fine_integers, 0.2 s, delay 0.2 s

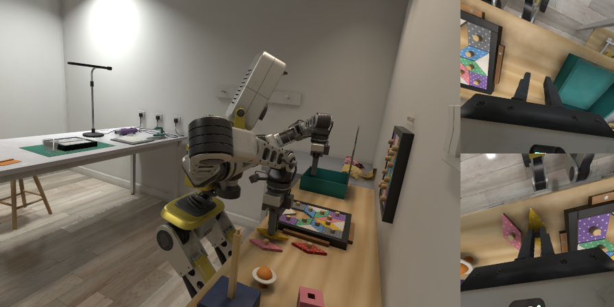R 275 -160 832, 0 1 -100, -3 100 1, 13. L 293 250 922, 0 0 -100, -16 99 0, 28. Base. Camera 486 -866 1214, -46 86 -23, 87 49 9
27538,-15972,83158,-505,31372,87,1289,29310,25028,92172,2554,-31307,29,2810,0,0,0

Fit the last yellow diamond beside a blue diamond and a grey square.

28229,-11728,86677,778,31355,83,0,29327,25020,92158,2554,-31309,31,2810,-6,-1,1
